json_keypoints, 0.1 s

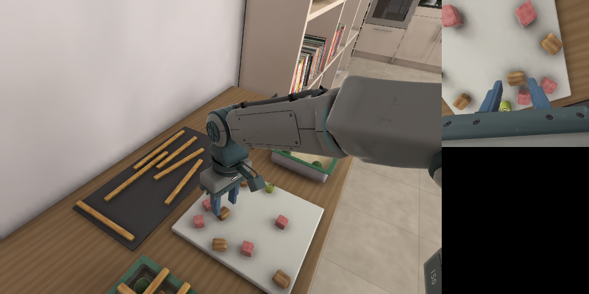R 627 32 58, 0 0 -100, 31 95 0, 43. Base. Camera 458 387 537, 37 -70 -62, -87 -49 4
{"arm": {"points": [627.4, 32.6, 177.6, 617.0, 2.3, 57.7, 636.7, 62.1, 57.5]}, "base": [0.0, 0.0, 0.000]}

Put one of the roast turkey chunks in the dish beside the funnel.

{"arm": {"points": [626.9, 32.8, 177.1, 617.5, 2.9, 57.1, 636.8, 62.8, 57.1]}}
